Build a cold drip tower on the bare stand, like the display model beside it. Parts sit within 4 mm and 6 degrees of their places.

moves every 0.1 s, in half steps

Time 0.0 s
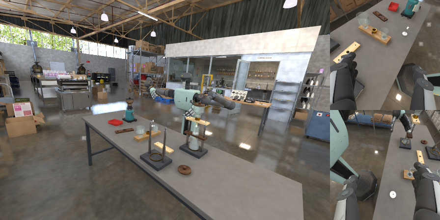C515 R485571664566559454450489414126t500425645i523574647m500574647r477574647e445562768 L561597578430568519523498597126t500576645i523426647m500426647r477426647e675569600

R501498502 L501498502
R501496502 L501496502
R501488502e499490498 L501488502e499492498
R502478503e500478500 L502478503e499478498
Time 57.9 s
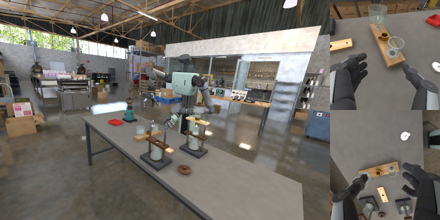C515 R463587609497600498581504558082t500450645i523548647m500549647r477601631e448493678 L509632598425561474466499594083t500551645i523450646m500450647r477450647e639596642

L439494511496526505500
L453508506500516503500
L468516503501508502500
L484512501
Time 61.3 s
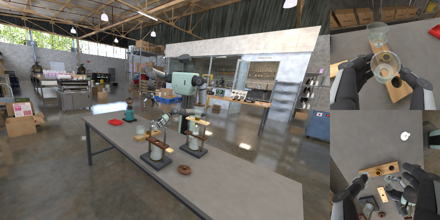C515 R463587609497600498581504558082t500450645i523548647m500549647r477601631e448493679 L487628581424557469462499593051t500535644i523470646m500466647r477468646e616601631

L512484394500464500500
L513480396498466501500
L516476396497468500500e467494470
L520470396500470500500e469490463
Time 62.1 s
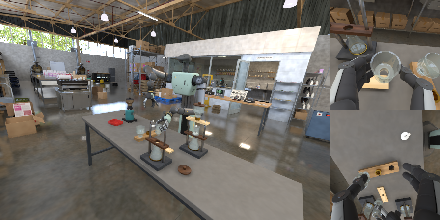C515 R463587609497600498581504558082t500450645i523548647m500549647r477601631e448493679 L495617534444557440427499568051t500535644i523470646m500466647r477468646e603597619

L532456407500484500500e476480456
L534452406500484500500e477476450
L535452407499486498500
L537452406499486498500
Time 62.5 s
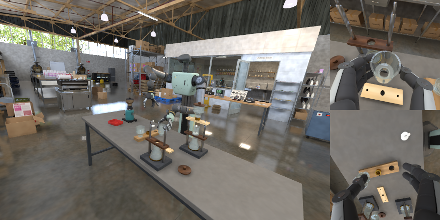C515 R463587609497600498581504558082t500450645i523548647m500549647r477601631e448493679 L502607513451557434419500559051t500535644i523470646m500466647r477468646e599593609

L531456408500486500500
L509464408500488500500
L483476412500492500500
L460492421e442440441
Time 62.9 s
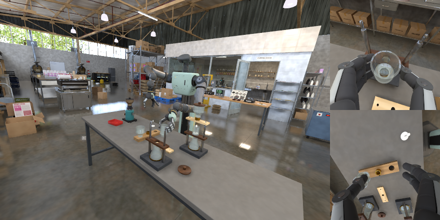C515 R463587609496600498581504558082t500450645i523548647m500549647r477601631e448493679 L505601492457558431415500552051t500535644i523470646m500466647r477468646e590584598

L447504435e439436447
L457506452
L472506473
L487504492
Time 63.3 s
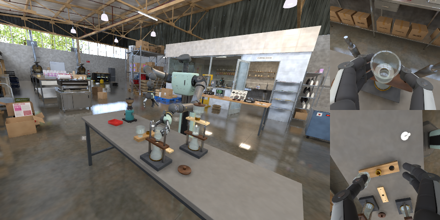C515 R463588609497600498581504558082t500450645i523548647m500549647r477601631e448493679 L495602480457558431415500552051t500535644i523470646m500466647r477468646e579574590

L497500502
hold
hold
hold
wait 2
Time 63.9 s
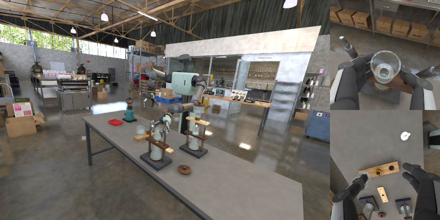C515 R463587609497600498581504558082t500450645i523548647m500549647r477601631e448493679 L495603480457558430415500552051t500535644i523470646m500466647r477468646e579573590

L501494504
hold
hold
L500496503
hold
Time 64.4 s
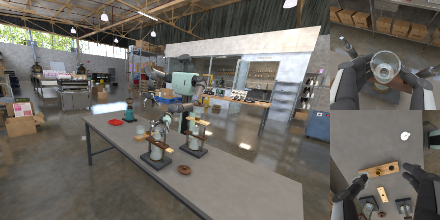C515 R463587609497600498581504558082t500450645i523548647m500549647r477601631e448493679 L495603480457558430415500552051t500535644i523470646m500466647r477468646e579573590

L498498504
L498502504500500497500
L498504504499500496500
L498506504
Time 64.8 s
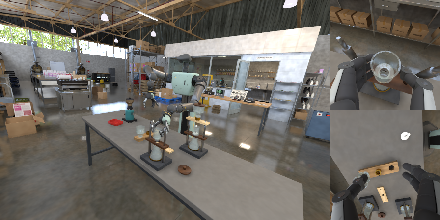C515 R463587609497600498581504558082t500450645i523548647m500549647r477601631e448493679 L494603480458558430415501552051t500535644i523470646m500466647r477468646e578572590

L501508504
L502508503
L502510503
L501508504
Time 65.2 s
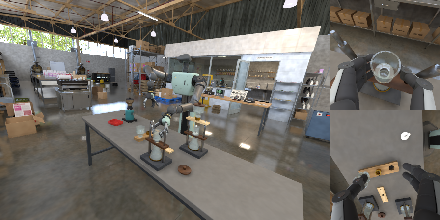C515 R463587609497600498581504558082t500450645i523548647m500549647r477601631e448493679 L494606480458559430415501552051t500535644i523470646m500466647r477468646e578573590

L502508503
L502508503
L502508503
L501508504
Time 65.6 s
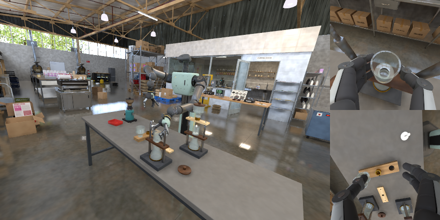C515 R463587609497600498581504558082t500450645i523548647m500549647r477601631e448493679 L494608480458558430415501552051t500535644i523470646m500466647r477468646e577573590

L501508504
L502506503
L502504503
hold
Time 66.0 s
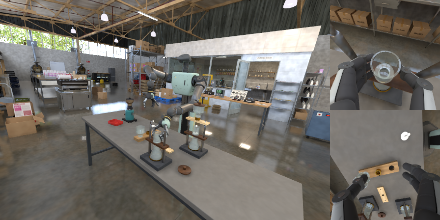C515 R463587609497600498581504558082t500450645i523548647m500549647r477601631e448493679 L494611480458559430415501552051t500535644i523470646m500466647r477468646e577573590

L501500504
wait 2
L500498503t500486498i500507499m500510499r500508499
Lt500498500i500501500m500502500r500501500
Lt500501500i500499500m500499500r500499500
hold
Li500499500m500499500r500499500
Lt500501500i500499500m500499500r500499500
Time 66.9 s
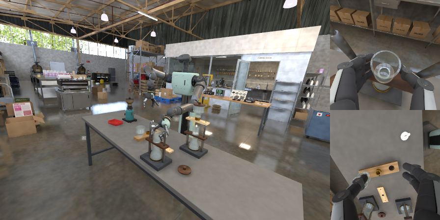C515 R463587609497600498581504558082t500450645i523548647m500549647r477601631e448493679 L494611480458559430415501552056t500538645i523467647m500464647r477466647e577573590

Lt500504500i500496500m500496500r500496500
L502496503t500508500i500489500m500492500r500491500
L505494507t500509500
L507490510t500505500
L509486516
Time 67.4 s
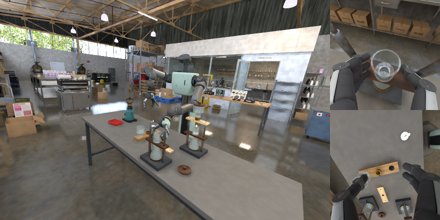C515 R463587609497600498581504558082t500450645i523548647m500549647r477601631e448493679 L494610481459559430415501552070t500545645i523458647m500457647r477458647e578574591

L512482521
L520478532
L527472542e536528516
L528470547e536526516
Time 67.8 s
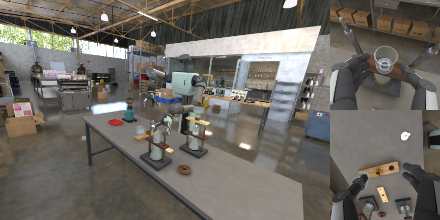C515 R463587609497600498581504558082t500450645i523548647m500549647r477601631e448493679 L498606487459559430415502552071t500545645i523457647m500456647r477457647e584580595

L525470543e529524517
L518476533e519516513
L513484522
L506492513
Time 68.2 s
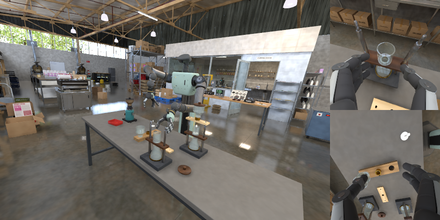C515 R463587609497600498581504558082t500450645i523548647m500549647r477601631e448493679 L503601494459558430415502552071t500545645i523457647m500456647r477457647e590584598

L502498506
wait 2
Li500499500r500498500
Lt500506502i500494501m500494501r500490500
Lt500515503i500483502m500485502r500468498
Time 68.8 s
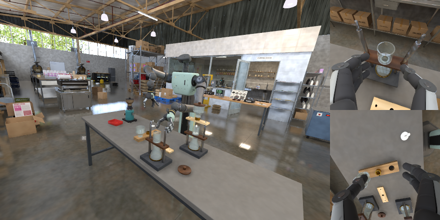C515 R463587609497600498581504558082t500450645i523548647m500549647r477601631e448493679 L503601494459559430415501552073t500546645i523455647m500455647r477454647e590585599

Lt500523502i500479501m500475500r500457493
Lt500526499i500479500m500476499r500454484
Lt500518498i500485499r500474488
Li500490498m500492498r500487491
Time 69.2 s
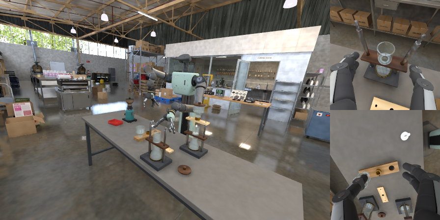C515 R463587609497600498581504558082t500450645i523548647m500549647r477601631e448493679 L503601494459559430415501552125t500572647i523431648m500428647r477406636e590585599

Lt500504498r500492493
Lt500502499
L500498507t500499499i500502500m500502500
L500504522500502500500t500495499i500506500m500506500
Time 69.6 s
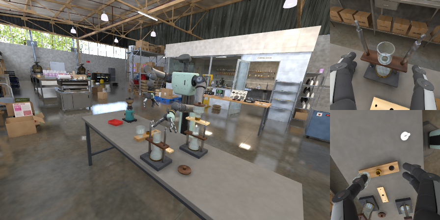C515 R463587609497600498581504558082t500450645i523548647m500549647r477601631e448493679 L503601495459559430415501552126t500574645i523427647m500426646r477399630e590585599

L501510543500504500500t500492500i500509500m500509500
L500518570500508500500t500490500i500510500m500510500
L499522589500512500500t500490500i500510500m500510500
L499528600500512500500t500491500i500510500m500511500e539534546
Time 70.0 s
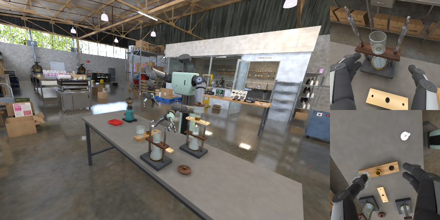C515 R463587609497600498581504558082t500450645i523548647m500549647r477601631e448493679 L502605506455559432417501556111t500566645i523437647m500437647r477398629e596591607

L501530607500512500500t500493500i500511500m500511500e545530547
L499530608500514500500t500494500i500511500m500511500e545526547
L498528606500514500500t500494500i500511500m500511500e542520546
L498528609500516500500t500493499i500511500m500512500e542518546
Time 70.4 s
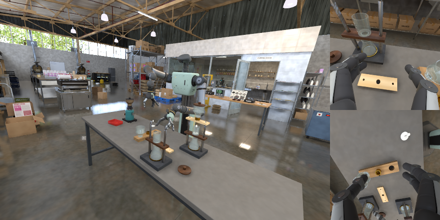C515 R463587609497600498581504558082t500450645i523548647m500549647r477601631e448493679 L502612532448559438424501564087t500557646i523451647m500451647r477398629e606597618

L495526608500518500500t500492499i500511500m500512500e540514543
L495526608500518500500t500491500i500512500m500512500e540512540
L495526608500520500500t500491500i500512500m500512500e539508539
L493524609501522502500t500490500i500506500m500505500e536506538
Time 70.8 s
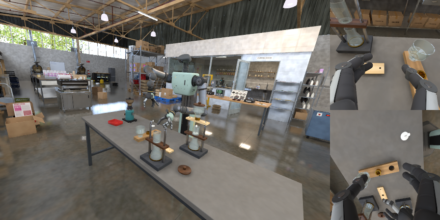C515 R463587609497600498581504558082t500450645i523548647m500549647r477601631e448493679 L501617552441559444432501573068t500549645i523463647m500463647r477398629e616600627

L491522609501524502500t500490500i500505500m500505500e534504535
L491520609500526500500t500491500i500504500m500504500e531502530
L491520609500526500500t500490500e528500527
L488518608500528500500t500499500m500502500e523498523
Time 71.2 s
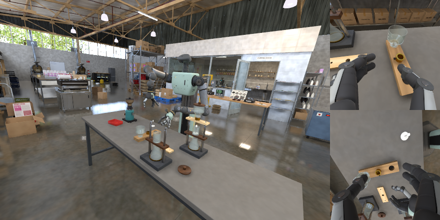C515 R463587609497600498581504558082t500450645i523548647m500549647r477601631e448493679 L498623579431558458448501585050t500538645i523470647m500470647r477398629e624600634

L487516607502530499500t500492498i500508498m500507498r500501501e520498518
L485514608503532500500t500498500i500501500m500501500r500499500e516498513
L485514608501534502500t500495500i500499500m500499500e513498508
L482512607500536500500e507500503
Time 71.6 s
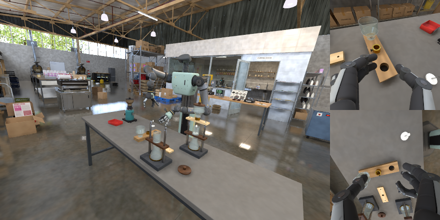C515 R463587609497600498581504558082t500450645i523548647m500549647r477601631e448493679 L495626603423559475470500595043t500533645i523473647m500473646r477397629e628599638

L481512609500536500500e499500498
L481512609501536502500
L482512607503536500500t500499500
L482510607502536499500
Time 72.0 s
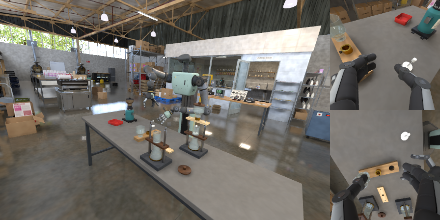C515 R463587609497600498581504558082t500450645i523548647m500549647r477601631e448493678 L490629627419558497496500600042t500531645i523471647m500471646r477397629e627600638

L480512604500536500500
L475520590501530502500
L473524570501522502500
L475526542500512500500
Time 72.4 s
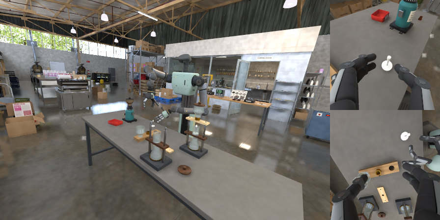C515 R463587609497600498581504558082t500450645i523548647m500549647r477601631e448493678 L485633646420558515518500598042t500531645i523471647m500471646r477397629e621601639

L481524518
L490512507500502500500
L498502501
hold
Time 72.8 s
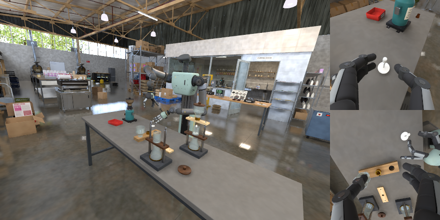C515 R463587609497600498581504558082t500450645i523548647m500549647r477601631e448493678 L482637649420558517521500598042t500531645i523471647m500471646r477397629e618602640

hold
L501498502
hold
L501500502
L503500500
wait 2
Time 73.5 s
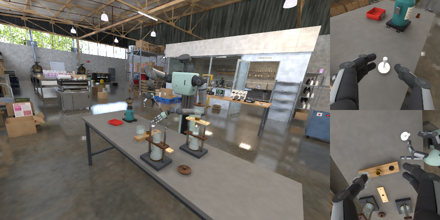C515 R463587609497600498581504558082t500450645i523548647m500549647r477601631e448493679 L482637649420558517521500598042t500531645i523471647m500471646r477397629e618602640

L492506503t500499500i500501500m500501500
L482512505501500502500t500496500i500504500m500504500
L473516507t500495500i500505500m500505500
L471518508t500495500i500505500m500505500
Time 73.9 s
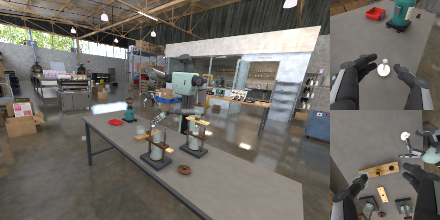C515 R463587609497600498581504558082t500450645i523548647m500549647r477601631e448493678 L479639649420558517521499598038t500529645i523473647m500473646r477397629e615602641

L476516507t500495500i500505500m500505500e473502497
L482512505t500495500i500505500m500505500
Lt500495500i500505500m500505500
L500500503t500495500i500505500m500505500
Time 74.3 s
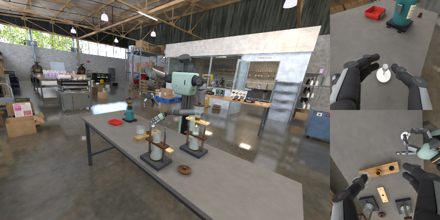C515 R463587609497600498581504558082t500450645i523548647m500549647r477601631e448493678 L474642650420558517521499598026t500523645i523480647m500480646r477397629e611603641

Lt500495500i500505500m500505500
Lt500495500i500505500m500505500
Lt500495500i500505500m500505500
Lt500495500i500505500m500505500
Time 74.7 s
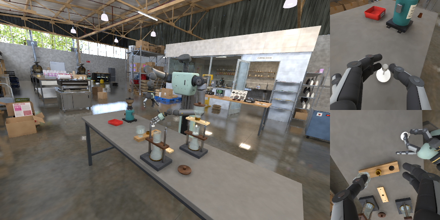C515 R463587609497600498581504558082t500450645i523548647m500549647r477601631e448493679 L474642651420558517521499598015t500518645i523485647m500485647r477397629e611603641

Lt500495500i500505500m500505500
Lt500495500i500505500m500505500
Lt500500499i500505500m500500499
Lt500501499i500505500m500500499
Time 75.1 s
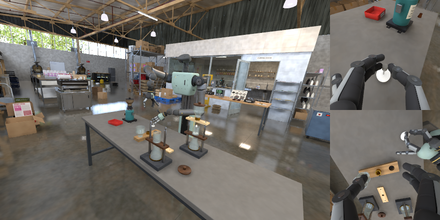C515 R463587609497600498581504558082t500450645i523548647m500549647r477601631e448493679 L474642651420558517521499598011t500515646i523491647m500487647r477397629e611603641

Lt500498499i500503500m500502499
Lt500494499i500502499m500506499r500501501
Lt500490497i500503498m500508498r500504504
Lt500489496i500505497m500510497r500507506
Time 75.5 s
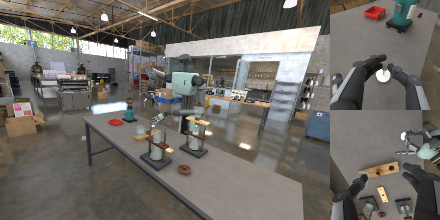C515 R463587609497600498581504558082t500450645i523548647m500549647r477601631e448493679 L474642651420558517521499598010t500514645i523495646m500487647r477398630e611603641

Lr500507506
Lm500511496r500506505
L502496499r500506505
L502484499r500507505
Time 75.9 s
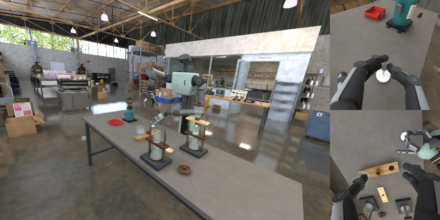C515 R463587609497600498581504558082t500450645i523548647m500549647r477601631e448493679 L474642650420558517521499598009t500513644i523498644m500486647r477406636e611603641

L506466498t500492497
L522450487500496500500
L542442473500494500500m500512495r500503502
L562442459500492500500
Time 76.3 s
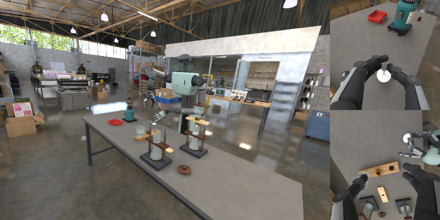C515 R463587609497600498581504558082t500450645i523548647m500549647r477601631e448493679 L477634648420558516519499598009t500513644i523498644m500486648r477411640e616602640

L571446448500488500500
L569450438501486502500e561484472
L560450432501486502500e554480465
L544452420500484500500e535482463
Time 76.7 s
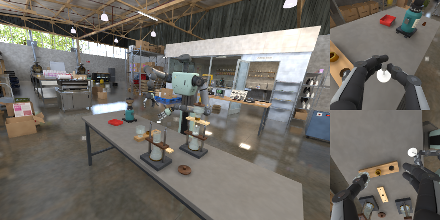C515 R463587609497600498581504558082t500450645i523548647m500549647r477601631e448493679 L493621633418557507508499600009t500513644i523498644m500486647r477413641e629599634

L530456413500482500500e518486463
L515460406500480500500e501490460
L504464404500478500500e489492459
L497464402500478500500
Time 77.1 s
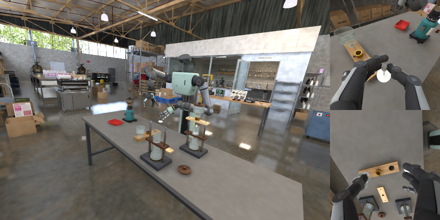C515 R463587609497600498581504558082t500450645i523548647m500549647r477601631e448493678 L498613612418557495493499600009t500513644i523498644m500486647r477413641e631596626

L497466402500478500500
L497466402497478500500
L499466403497478500500
L499462403500478500500
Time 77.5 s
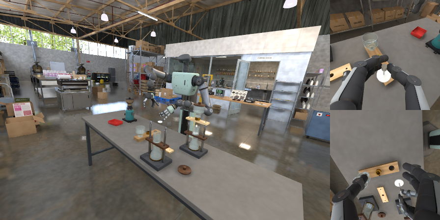C515 R463587609497600498581504558082t500450645i523548647m500549647r477601631e448493679 L497607593420557483479499598009t500513644i523498644m500486647r477413641e626594618

L497464402500478500500
L496464400500478500500
L497466402500478500500
L499464403500480500500
